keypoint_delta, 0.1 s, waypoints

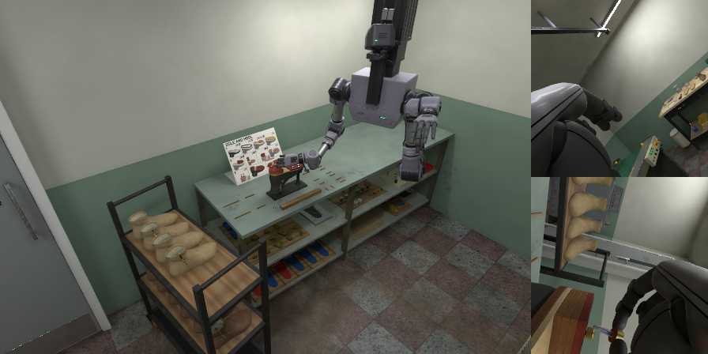R 36 995 1708, -79 31 53, -60 -23 -76, 2, tips 15 32 109, 22 55 110, 5 44 64, -12 42 57, -28 39 52. L 536 559 1061, -23 75 -62, 47 64 60, 96, tips 15 12 123, 26 -105 124, 5 -106 125, -16 -106 122, -40 -102 103. Base. Camera 1232, -2 54 84, 100 3 0

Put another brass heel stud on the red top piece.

R500504498498498497504500504t501504499i500496498m500500500r500500500l500499501 L500499500500500500500501500 B500500500
